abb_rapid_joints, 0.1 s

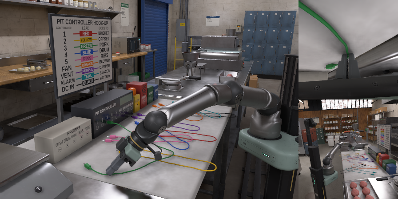R joints -20 68 -17 38 -9 38 38, 885 150 16, 66 -16 -73, 23 97 0, 2. Torso joints 431. Camera 1083 930 478, -38 -89 -26, -92 39 1
MoveAbsJ [-20.3,67.5,-17.2,38.2,-9.4,37.9,38.0], vmax, fine, tool0;
g_MoveTo 2.2;
Set_torso [430.5];

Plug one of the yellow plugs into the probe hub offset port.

MoveAbsJ [-21.0,66.4,-17.6,40.7,-9.6,36.8,38.5], vmax, fine, tool0;
g_MoveTo 0.0;
